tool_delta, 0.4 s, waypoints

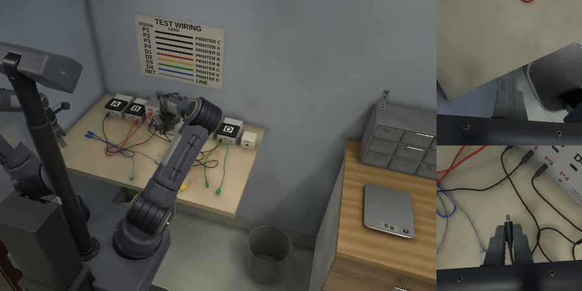R -208 998 1215, -24 91 34, 83 1 55, 10. L -592 981 1100, 15 98 14, 67 0 -74, 0. Base. Camera 1116, 2 66 75, 100 -3 0

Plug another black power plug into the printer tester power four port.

R533543536470500564490 L500500500 B500500500
